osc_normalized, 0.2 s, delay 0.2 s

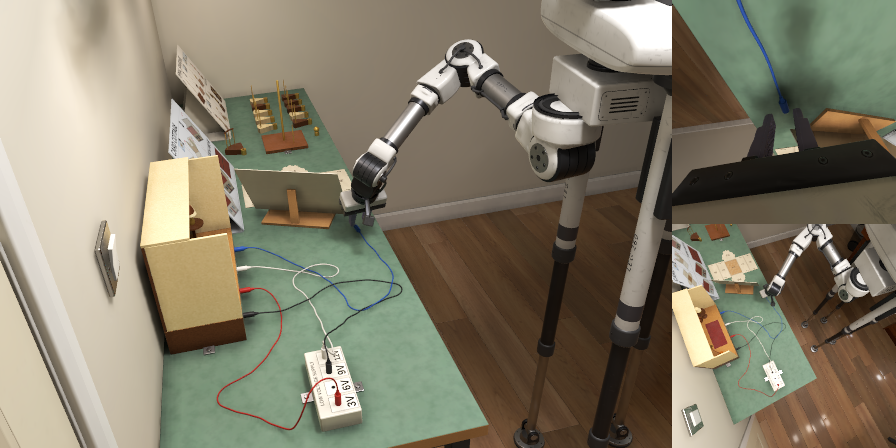R 644 -269 860, 10 -48 -87, 97 23 -1, 26. Base. Camera 767 1101 1680, -4 -86 -52, -99 9 -7

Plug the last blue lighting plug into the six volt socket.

[0.000, -0.005, -0.054, -0.029, -0.006, 0.007, 0.52, 0.000, 0.000, 0.000]
